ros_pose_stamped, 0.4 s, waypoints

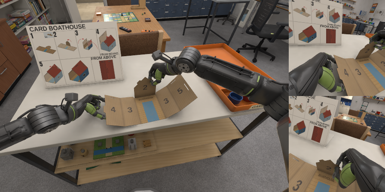R 562 -48 82, -7 42 -91, 99 16 0, 0, tips 18 38 105, 20 51 106, 7 45 63, -10 43 56, -22 41 51. L 453 151 35, 15 -69 -71, -98 -21 0, 51, tips 15 -2 124, 15 -92 125, 6 -44 74, -10 -40 66, -21 -39 59. Base. Head -2 46. Camera 101 -2 480, 69 -3 -73, -4 -100 0
right_pose: {position: {x: 0.5622, y: -0.0481, z: 0.0820}, orientation: {x: -0.632, y: -0.744, z: -0.142, w: 0.165}}
right_gripper: {position: 0.0000}
right_thumb: {thumb_x: 0.0181, thumb_y: 0.0382, thumb_z: 0.1048}
right_index: {index_x: 0.0198, index_y: 0.0511, index_z: 0.1062}
right_middle: {middle_x: 0.0065, middle_y: 0.0447, middle_z: 0.0628}
right_ring: {ring_x: -0.0100, ring_y: 0.0427, ring_z: 0.0561}
right_little: {little_x: -0.0218, little_y: 0.0414, little_z: 0.0509}
left_pose: {position: {x: 0.4530, y: 0.1506, z: 0.0355}, orientation: {x: 0.717, y: -0.582, z: 0.298, w: 0.241}}
left_gripper: {position: 0.0510}
left_thumb: {thumb_x: 0.0154, thumb_y: -0.0017, thumb_z: 0.1242}
left_index: {index_x: 0.0152, index_y: -0.0920, index_z: 0.1254}
left_middle: {middle_x: 0.0063, middle_y: -0.0435, middle_z: 0.0740}
left_ring: {ring_x: -0.0098, ring_y: -0.0400, ring_z: 0.0659}
left_little: {little_x: -0.0214, little_y: -0.0394, little_z: 0.0594}
base: {forward: 0.0000, left: 0.0000, turn_left: 0.000}
head: {pan: -0.039, tilt: 0.811}

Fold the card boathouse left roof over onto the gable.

right_pose: {position: {x: 0.5612, y: -0.0478, z: 0.0769}, orientation: {x: -0.632, y: -0.744, z: -0.140, w: 0.166}}
right_thumb: {thumb_x: 0.0191, thumb_y: 0.0502, thumb_z: 0.0978}
right_index: {index_x: 0.0219, index_y: 0.0390, index_z: 0.0980}
right_middle: {middle_x: 0.0065, middle_y: 0.0443, middle_z: 0.0631}
right_ring: {ring_x: -0.0101, ring_y: 0.0423, ring_z: 0.0564}
right_little: {little_x: -0.0213, little_y: 0.0412, little_z: 0.0511}
left_pose: {position: {x: 0.4637, y: 0.1015, z: 0.1031}, orientation: {x: 0.686, y: -0.557, z: 0.365, w: 0.293}}
left_thumb: {thumb_x: 0.0144, thumb_y: -0.0018, thumb_z: 0.1246}
left_index: {index_x: 0.0153, index_y: -0.0921, index_z: 0.1254}
left_middle: {middle_x: 0.0058, middle_y: -0.0435, middle_z: 0.0742}
left_ring: {ring_x: -0.0098, ring_y: -0.0401, ring_z: 0.0664}
left_little: {little_x: -0.0212, little_y: -0.0394, little_z: 0.0598}
base: {forward: -0.0001, left: 0.0000, turn_left: 0.000}
head: {pan: -0.041, tilt: 0.810}
